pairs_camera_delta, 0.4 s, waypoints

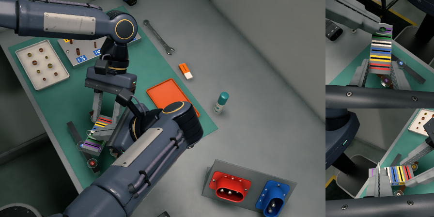R -141 57 751, -78 12 61, 33 -75 57, 1. L -140 25 818, -19 94 30, -95 -25 19, 39. Camera 880, 10 -50 -86

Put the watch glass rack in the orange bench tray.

R: position x=+0 y=+5 z=+8 rotation rx=-0.2 ry=+1.2 rz=-0.5 grip=-1 | L: position x=+0 y=-1 z=+0 rotation rx=+0.0 ry=-0.6 rz=-0.6 grip=-39
